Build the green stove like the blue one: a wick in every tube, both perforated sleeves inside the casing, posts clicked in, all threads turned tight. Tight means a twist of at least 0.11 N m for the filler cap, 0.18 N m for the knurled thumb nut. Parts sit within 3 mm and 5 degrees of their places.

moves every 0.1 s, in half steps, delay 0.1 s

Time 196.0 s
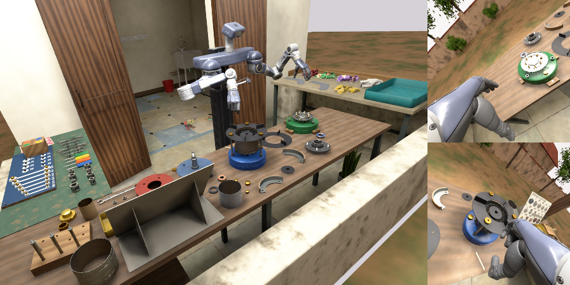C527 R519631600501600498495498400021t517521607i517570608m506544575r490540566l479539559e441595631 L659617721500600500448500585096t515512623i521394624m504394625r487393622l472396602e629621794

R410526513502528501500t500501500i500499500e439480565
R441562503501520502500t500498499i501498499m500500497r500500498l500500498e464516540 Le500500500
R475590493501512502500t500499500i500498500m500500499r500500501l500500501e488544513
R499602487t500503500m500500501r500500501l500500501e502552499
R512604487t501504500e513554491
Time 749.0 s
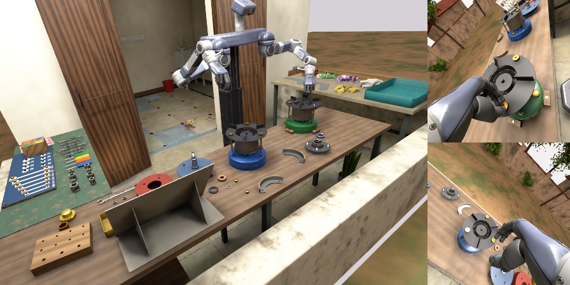C527 R505584585500600500562500421038t515520625i524573625m506573626r490540566l479539560e441580644 L654636673500600500540500592005t516464625i524443625m506444625r490460566l478461560e658570770

L499510502500602500500m500495503e530546427
L499508502502610501500i500501500e539518407
L499508502502610501500m501494504e540500397
L499508502500610500500e533494391
L499508502500610500500t500498500m501493504e527476389
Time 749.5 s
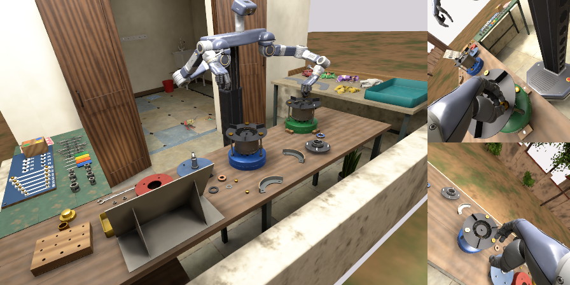C527 R506584585500600500562500421038t515520625i524573625m506573626r490540566l479539560e441580644 L654636673500600499598500518003t514462624i524442626m506445625r490460566l478461560e667574748

L499508502502610501500t500499500i499502500e519472391
L499504502502592501500i499503500m500492504e509480411
L501496502502552501500t501502500i499503499m500491503
L501490504500500500500i500504499
L501488504501444498500t501502501e498504547
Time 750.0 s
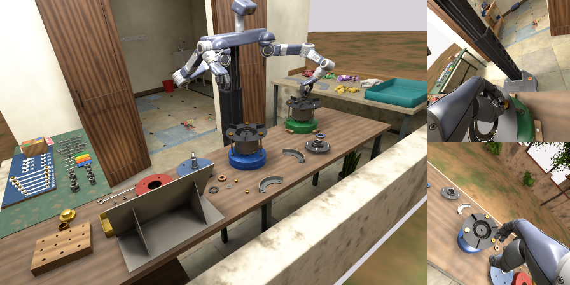C527 R506584585500600500562500421038t515520625i524573625m506573626r490540566l479539560e441580644 L654635672500600500592500461006t514462624i523444625m506438628r490460566l478461560e670569732

L498492506501408498500i500499500m500502499
L498496506500396500500m500506498
L499498504498392499500
L499500502500392500500e466514603
L499498502500392500500m500501499e464494596
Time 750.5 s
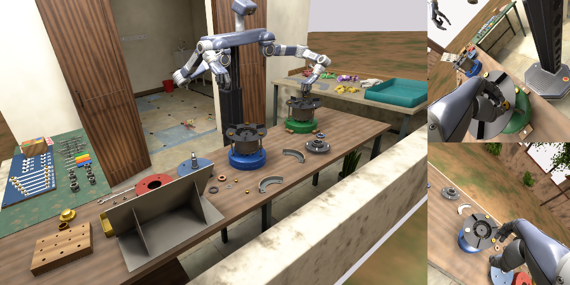C527 R506584585500600500562500421038t515520625i524573625m506573626r490540566l479539560e441580644 L654634673500600501585499552006t515463625i523443625m506442626r490460566l478461560e664574757

L499500502500392500500
L499500502498400499500e464474571
L499500502498416499500
L499500502500428500500
L499500502500434500500
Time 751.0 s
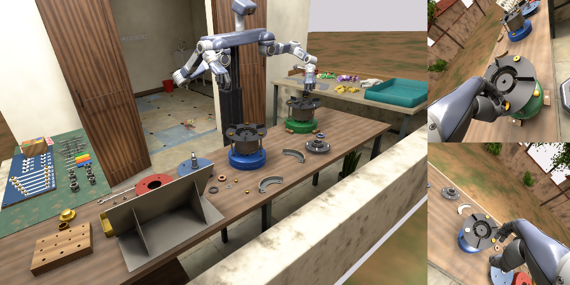C527 R506584585500600500562500421038t515520625i524573625m506573626r490540566l479539560e441580644 L654634673500600500517500599005t515463625i523443625m506443625r490460566l478461560e657566774

L498500501500436500500e493492511
L498500501500436500500
L499500502500436500500
L499500502501426498500
L501500502501412498500
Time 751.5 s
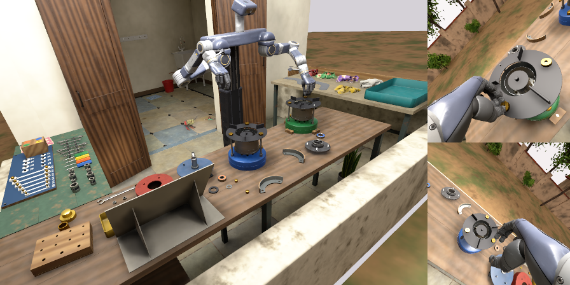C527 R506584585500600500562500421038t515520625i524573625m506573626r490540566l479539560e441580644 L654634673499600501457499590006t515463625i523443625m506443625r490460566l478461560e655573774

L502498501501402498500
L500502500501394498500
L500504500501412498500e519570399
L499504502501454498500
L499502504502486499500
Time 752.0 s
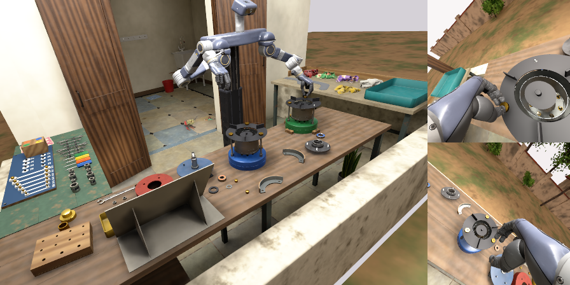C527 R506584585500600500562500421038t515520625i524573625m506573626r490540566l479539560e441580644 L654634673500600499407500536006t515463625i523443625m506443625r490460566l478461560e658593756

hold
hold
L499510502
L500518500500508500500
L502514501500546500500e493464556
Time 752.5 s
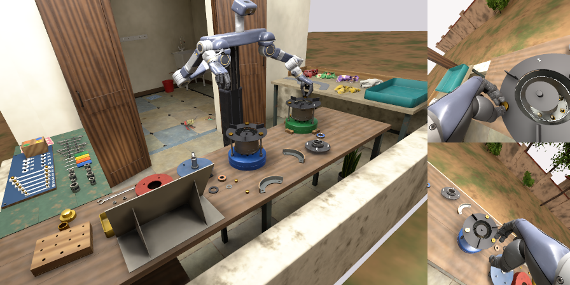C527 R505584585500600500562500421038t515520625i524573625m506573626r490540566l479539560e441580644 L654635673500600500407501537006t514463625i523443625m506443625r490460566l478461560e658593756

L503514503501586502500t501500500e487426594
L504516507501602502500e485402595
L504516507499602502500t501501500e491388564
L507514506500584500500e501396529
L507514504498564499500t499503501e507408506
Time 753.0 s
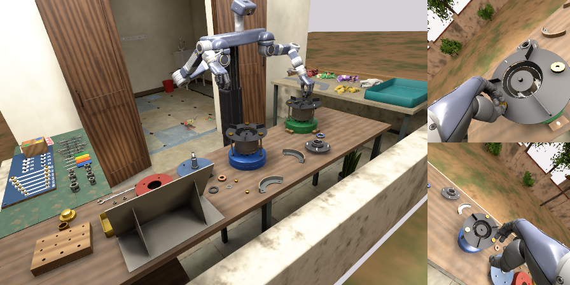C527 R505584586500600500562500421038t515520625i524573625m506573626r490540566l479539560e441580644 L653635673500600501464499593003t517461624i523443625m506444625r490460566l478461560e657567773

Re501500498 L505512503498554501500e509418488
L505512503499552502500t497504501m500499501e510438478
L508512502500552500500t496504501
L508512502498552499500e499542504
L507512504498552499500t495504501m500498501e493584517
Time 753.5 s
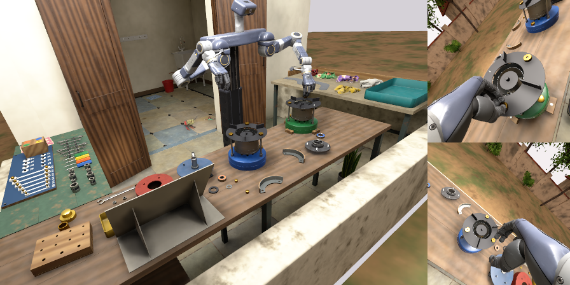C527 R505584585500600500562500421038t515520625i524573625m506573626r490540566l479539560e441580643 L653635673500600501512499599005t518463624i523443625m506444625r490460566l478461560e659556770

L507512504498552499500t494503501e494594509
L506512502498566501500m500498501e500594485
L506512502499588502500t493504501e514576454
L504512501500604500500e530542425
L504512501498610499500e539512409
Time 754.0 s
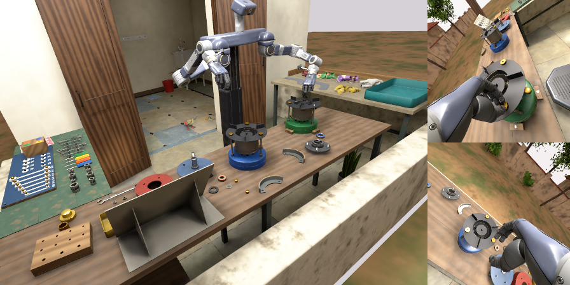C527 R505584585500600500562500421038t515520625i524573625m506573626r490540566l479539560e441580644 L654636673500600501573499568005t515463624i523443625m506442625r490460566l478461560e662575762

L504510499498610501500e537500398
L502510499499610502500m500500501e531494390
L502510499499608502500t495505501e525476391
L502510499498608499500e516476393
L503504497498586499500e507486419
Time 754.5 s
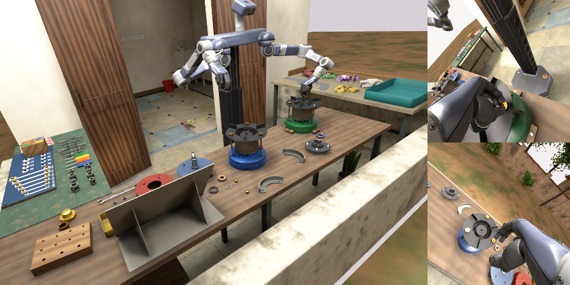C527 R506584585500600500562500421038t515520625i524573625m506573626r490540566l479539560e441580644 L654636673500600500597500474008t512465625i523443625m506443625r490460566l478461560e669570735

L502494499500542500500t501500500
L501488502500488500500t504497499
L501488504500436500500i500503499e498500555
L500492506500404500500m500500499e489518588
L500496506500394500500e479528602
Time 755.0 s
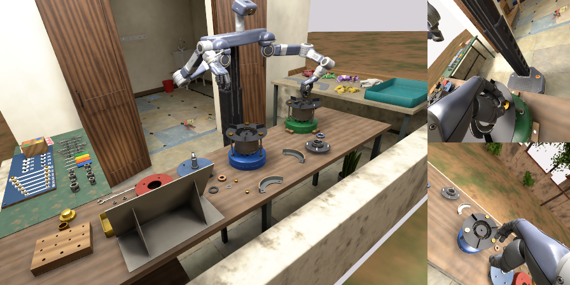C527 R506584585500600500562500421038t515520625i524573625m506573626r490540566l479539560e441580644 L654634673500600501600500497006t514464624i524443625m506442626r490460566l478461560e669571742

L499498504498392499500e472518604
L499500502500392500500
L498500501500392500500e460502595
L498500501500392500500e461482585
L499500502500402500500
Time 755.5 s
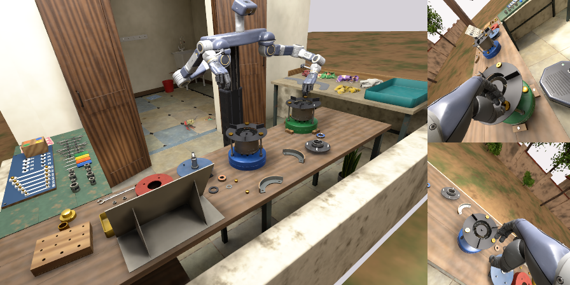C527 R506584585500600500562500421038t515520625i524573625m506573626r490540566l479539560e441580644 L654634673500600501555499584006t514464624i524443625m506442625r490460566l478461560e659572768

L499500502500416500500
L499500502501428498500
L499500502501432498500e492474514
L498500501498434499500
L498500501498434499500
